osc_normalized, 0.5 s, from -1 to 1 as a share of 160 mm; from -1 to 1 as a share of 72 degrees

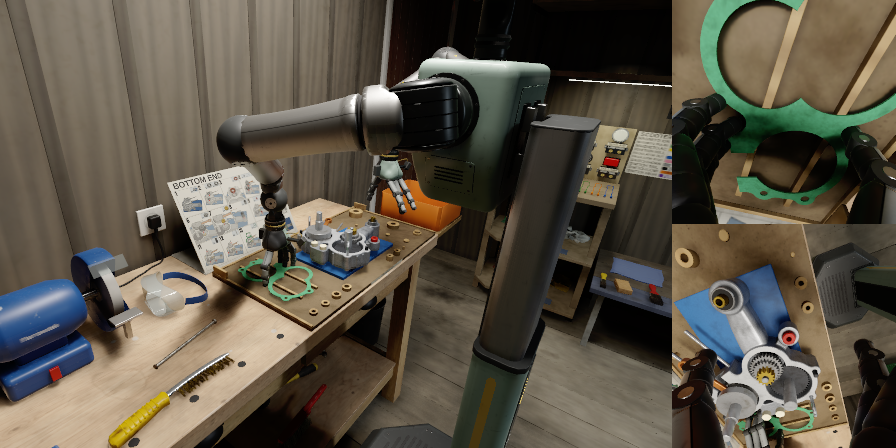R 366 -206 202, -2 0 -100, -97 25 2, 126, tips 0 -75 145, 23 103 129, 0 74 147, -23 103 129. L 531 131 29, 0 -2 -100, -26 97 -1, 94, tips 0 64 145, 23 -59 147, 0 -48 147, -23 -59 146. Base. Camera -198 833 632, 54 -74 -40, -80 -60 4

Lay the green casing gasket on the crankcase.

[0.000, 0.000, 0.000, 0.000, 0.000, 0.000, -1.00, 0.000, 0.000, 0.000, 0.000, 0.000, 0.000, 0.000, 0.000, 0.000, 0.000, 0.000, 0.000, 0.000, -0.002, 0.168, 0.000, 0.000, 0.000, -0.24, 0.000, 0.000, 0.000, 0.000, 0.008, 0.000, 0.000, 0.007, 0.002, 0.000, 0.014, -0.001, 0.000, 0.000, 0.000]
